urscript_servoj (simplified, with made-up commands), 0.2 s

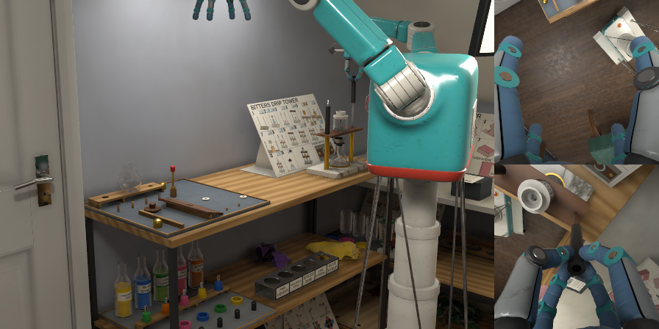R joints 82 103 -79 66 -76 98 -76, 349 -696 1217, -1 -1 -100, -56 -83 1, 12, tips 0 -13 123, 13 0 123, 0 12 123, -12 0 123. L joints 138 33 -141 28 -21 114 -79, 503 240 1465, 0 0 -100, 0 -100 0, 126, tips 0 73 123, 73 0 123, 0 -73 123, -73 0 123. Torso joints 560. Base. Camera -187 1832 1493, 35 -91 -24, -93 -36 0
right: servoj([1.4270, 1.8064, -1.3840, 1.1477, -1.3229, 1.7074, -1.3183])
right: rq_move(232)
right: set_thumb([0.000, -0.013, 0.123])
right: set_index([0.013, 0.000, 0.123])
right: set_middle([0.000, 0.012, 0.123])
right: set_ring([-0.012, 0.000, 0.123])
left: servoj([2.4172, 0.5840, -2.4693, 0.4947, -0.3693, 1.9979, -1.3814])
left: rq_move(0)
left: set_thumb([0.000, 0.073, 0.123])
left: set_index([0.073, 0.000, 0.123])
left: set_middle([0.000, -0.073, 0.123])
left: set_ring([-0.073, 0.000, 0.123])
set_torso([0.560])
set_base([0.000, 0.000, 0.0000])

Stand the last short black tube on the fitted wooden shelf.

right: servoj([1.3735, 1.8189, -1.4045, 1.1758, -1.2820, 1.6364, -1.3203])
right: rq_move(255)
right: set_thumb([0.000, 0.000, 0.116])
right: set_index([-0.005, 0.000, 0.113])
right: set_middle([0.001, -0.006, 0.113])
right: set_ring([0.004, 0.000, 0.113])
left: servoj([2.4179, 0.5843, -2.4693, 0.4960, -0.3692, 1.9974, -1.3809])
set_base([0.000, 0.000, -0.0003])
